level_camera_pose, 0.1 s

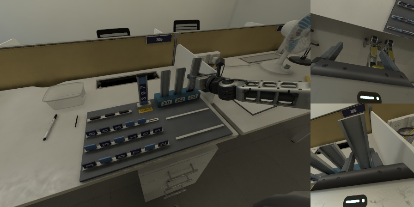R 192 311 548, -30 26 92, 95 0 31, 44. L -379 157 46, 0 100 0, 95 0 31, 110. Base. Head -18 42. Camera 460, 0 67 74, 100 0 0
R548578387470526592595500531044 L405539261500600500595500531110 B500500500 E500500

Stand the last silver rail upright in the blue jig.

R548579387470526592595500531034
